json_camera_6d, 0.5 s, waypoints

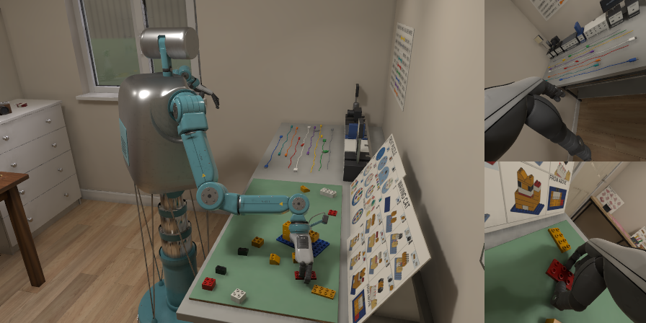R 192 357 1138, 3 92 38, -7 38 -92, 15, tips 17 24 107, 18 66 108, 7 43 63. L -190 -292 2020, 3 92 38, -91 19 -38, 96, tips 15 12 123, 21 -106 124, 4 -106 125. Base. Camera 781, -3 -92 -39
{"right": {"position": [0.192, 0.357, 1.138], "rotation": [0.997, -0.002, -0.078, -0.072, 0.383, -0.921], "gripper": 0.015, "thumb": [0.017, 0.024, 0.107], "index": [0.018, 0.066, 0.108], "middle": [0.007, 0.043, 0.063]}, "left": {"position": [-0.190, -0.292, 2.020], "rotation": [0.424, 0.335, -0.841, -0.905, 0.192, -0.379], "gripper": 0.096, "thumb": [0.015, 0.012, 0.123], "index": [0.021, -0.106, 0.124], "middle": [0.004, -0.106, 0.125]}, "base": [0.000, 0.000, 0.000]}

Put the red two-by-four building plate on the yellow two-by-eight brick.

{"right": {"position": [0.192, 0.321, 1.128], "rotation": [0.997, -0.005, -0.079, -0.070, 0.391, -0.918], "gripper": 0.001, "thumb": [0.018, 0.039, 0.101], "index": [0.020, 0.052, 0.101], "middle": [0.007, 0.045, 0.063]}, "left": {"position": [-0.189, -0.292, 2.019], "rotation": [0.424, 0.336, -0.841, -0.905, 0.192, -0.379], "gripper": 0.096, "thumb": [0.015, 0.012, 0.123], "index": [0.021, -0.106, 0.124], "middle": [0.004, -0.106, 0.125]}, "base": [0.000, 0.000, 0.000]}
